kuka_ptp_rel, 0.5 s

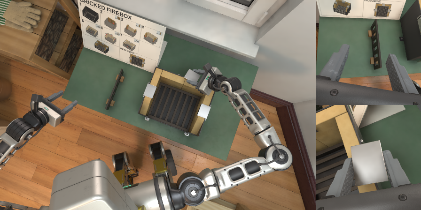R joints 88 90 -102 103 -65 43 -44, 448 -383 204, 49 45 -75, 67 -74 0, 46. L joints 110 61 -105 117 -84 44 5, 478 140 324, 44 -54 -72, -77 -64 0, 59. Torso joints 395. Base. Camera 273 -179 1184, 10 -2 -100, -28 -96 -1

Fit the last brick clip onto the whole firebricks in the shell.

R: PTP_REL {A1 -0.95, A2 -3.27, A3 0.62, A4 -0.92, A5 4.43, A6 2.79, A7 -7.79}
R: GRIP(35.5)
